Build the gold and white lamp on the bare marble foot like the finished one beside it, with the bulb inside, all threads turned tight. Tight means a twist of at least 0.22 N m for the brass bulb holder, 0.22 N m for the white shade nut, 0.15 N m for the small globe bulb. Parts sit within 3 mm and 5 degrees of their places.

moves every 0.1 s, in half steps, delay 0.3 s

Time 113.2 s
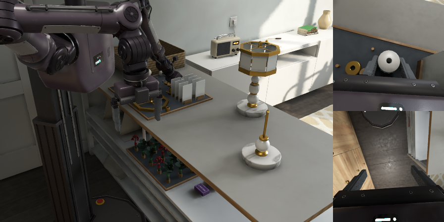C529 R484620452500600500588500548110e415540425 L522707714545577545570500429051e468581667

L501424493
L507398483499502498500e447424503
L517388464499506498500e440424498
L528392442499512498500
L540406419498518496500
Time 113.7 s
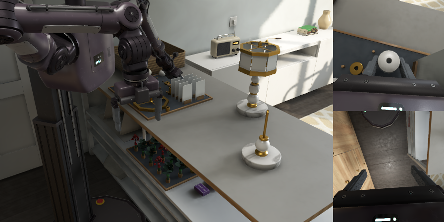C529 R484620452500600500588500548110e415540425 L522698713545577545570501429050e464574668

L550426403496520497500
L556444393496522497500
L557456387498524496500
L557466383497528495500
L558474380497530495500e510518506
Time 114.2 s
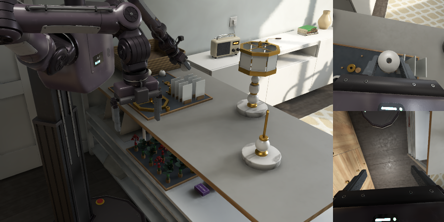C529 R483620452500600500588500548110e415540425 L531671695552577538561498421050e450556666

L558474380498530496500e514528509
L558472380498530496500
L556472381500532496500
L555470379500532496500
L554470380500532496500
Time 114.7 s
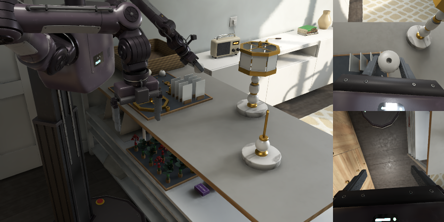C529 R483620452500600500588500548110e415540425 L548663663562575521538495408050e451558666

L551470379501534497500
L548472379502534499500
L548474379502532499500
L550478378502532499500
L547480377504532500500
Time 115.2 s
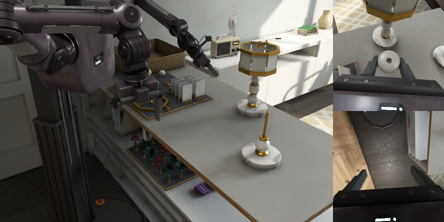C529 R484620452500600500588500548110e415540425 L564655629568573501507494400050e461569668

L545482378504532500500
L545484376503530501500e586570445
L545486376503528501500
L545486376503528501500
L544488379503526501500
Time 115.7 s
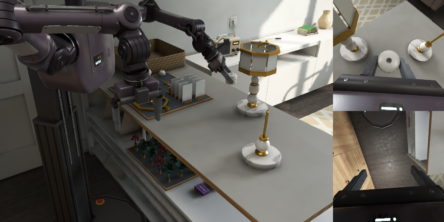C529 R484620452500600500588500548110e415540425 L579650595565574482476497403050e481589661

L541490382503522501500
L537492391503518501500
L535494404503516501500
L528496417500514500500
L523496429500510500500
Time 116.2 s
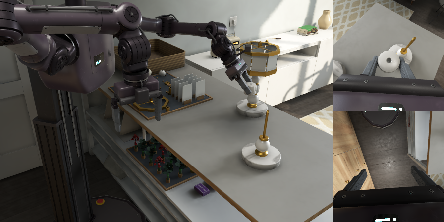C529 R484620451500600500588500548110e414540425 L592648561557576468452499412050e503602640

L522498443500506500500
L517502455499504498500
L511506469
L506506481
L501502493
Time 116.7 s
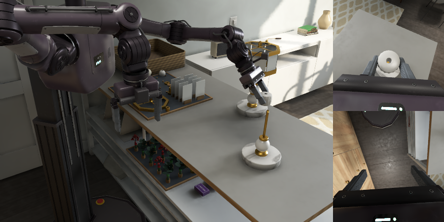C529 R483620451500600500588500548110e414540425 L601647539552577463442500418050e514602620

L499498498500500500500
hold
hold
L497498504
L496502505
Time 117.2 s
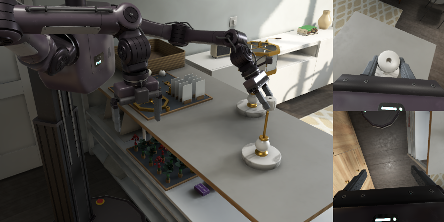C529 R483620451500600500588500548110e414540425 L603649534552577463442500419050e516603615

L496504505500498500500
L495506503500490500500
L496506502500482500500
L498506501500476500500
L499506503500472500500
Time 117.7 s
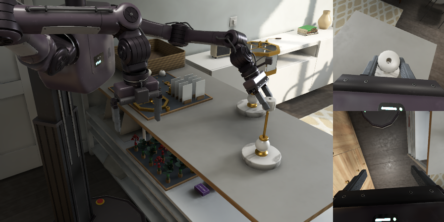C529 R483620451500600500588500548110e414540425 L603650534553577464443500418050e516603616

L497508504500474500500
L497506504500480500500
L497500504500488500500
hold
hold
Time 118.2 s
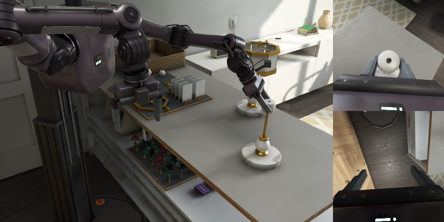C529 R483621451500600500588500548110e414540425 L603652534559577476463500407050e516605612

L498508501
L498522501
L496542502
L496560502
L496572502
